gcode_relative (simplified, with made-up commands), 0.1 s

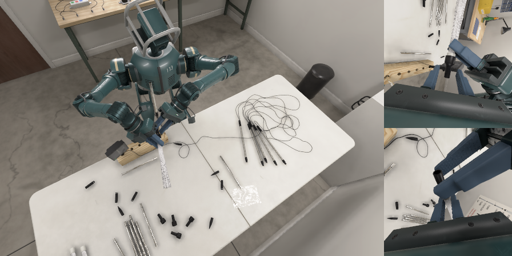R 582 -85 1079, 36 51 -78, 12 80 58, 16. L 521 -74 1090, 32 -75 -58, 9 -58 81, 40. Base. Camera 907 -63 1770, -46 17 -87, 27 96 4

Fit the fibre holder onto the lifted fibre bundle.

T1 G91 G1 X0.0 Y0.0 Z0.0 A0.0 B0.0 C0.0 S0.0
T2 G91 G1 X-2.3 Y5.1 Z3.6
